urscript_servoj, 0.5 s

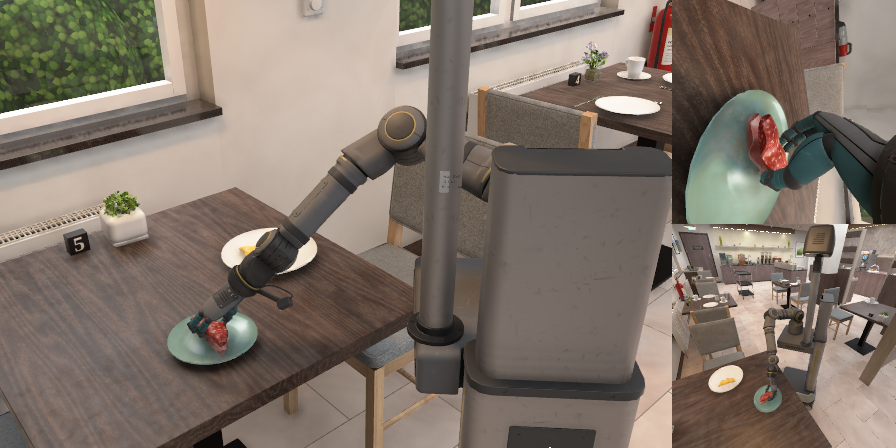R joints -50 70 45 88 45 -15 -140, 97 578 40, 38 37 -85, -71 71 -1, 38, tips 13 11 105, 17 61 106, 3 62 106. Torso joints 557. Camera -937 220 806, 88 9 -46, 9 -100 -2
servoj([-0.8718, 1.2190, 0.7930, 1.5405, 0.7803, -0.2561, -2.4348])
rq_move(135)
set_thumb([0.013, 0.011, 0.105])
set_index([0.017, 0.061, 0.106])
set_middle([0.003, 0.062, 0.106])
set_torso([0.557])

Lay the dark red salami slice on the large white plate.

servoj([-0.8758, 1.1989, 0.7857, 1.5461, 0.7979, -0.2480, -2.4353])
rq_move(192)
set_thumb([0.013, 0.017, 0.104])
set_index([0.017, 0.060, 0.105])
set_middle([0.003, 0.059, 0.105])
